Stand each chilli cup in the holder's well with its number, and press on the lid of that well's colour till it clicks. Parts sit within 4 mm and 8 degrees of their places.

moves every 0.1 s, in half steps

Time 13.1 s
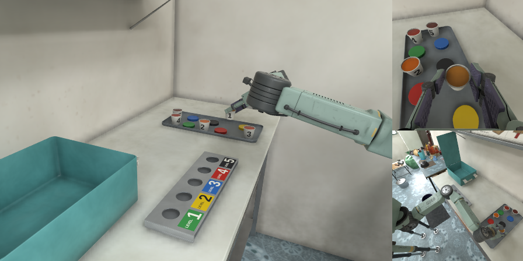C522 R547591546439562550564500577047e552543431

R471466417500486500500e485468434
R467488403500484500500e483480423
R465500395500484500500e483486416
R464502393500484500500e487488416
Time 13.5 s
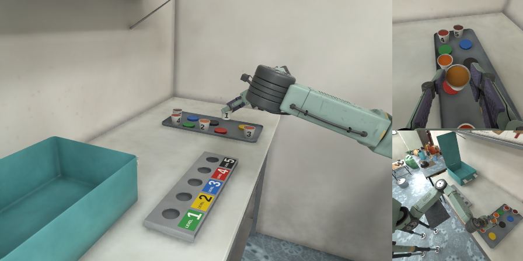C522 R540586525434562543555500584047e549538415

R464502393499482498500e491488414
R465502395499482498500
R465502395500482500500
R464502393500482500500
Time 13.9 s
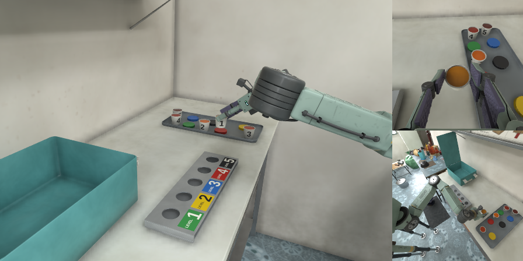C522 R533586502430562535544499590047e548536396

R464502393497482499500
R464500393497482499500
R465500395500484500500e522490411
R465502395500484500500
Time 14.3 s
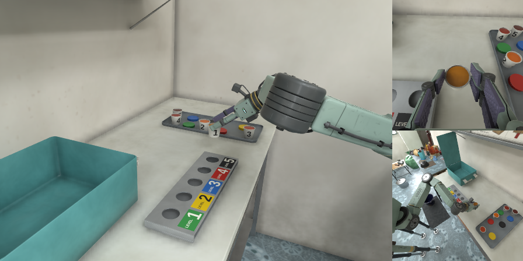C522 R525587479426562526533500594047e551535376

R465500395500482500500
R467500398500484500500
R465500395498484501500
R466500396498482501500
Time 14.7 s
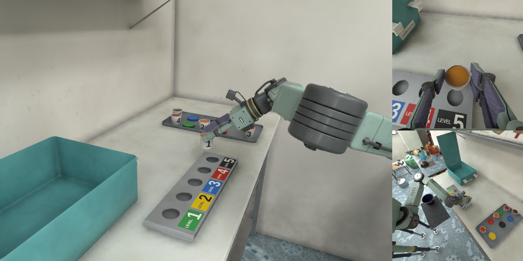C522 R518586456423562517521500598047e558536356

R465502395500482500500e550496421
R466502396500484500500e553498427
R466500396499484498500
R466500396499482498500
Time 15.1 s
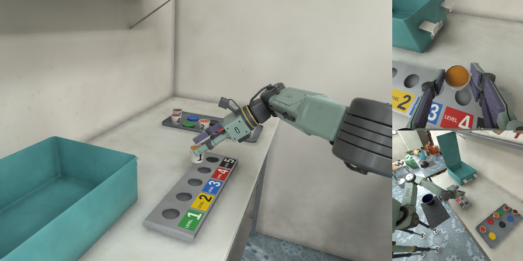C522 R511587436422562508510500599047e570536340

R466500394500482500500
R466498396498484501500e557504448
R466498396498484501500e557502452
R467500398500484500500e553506460
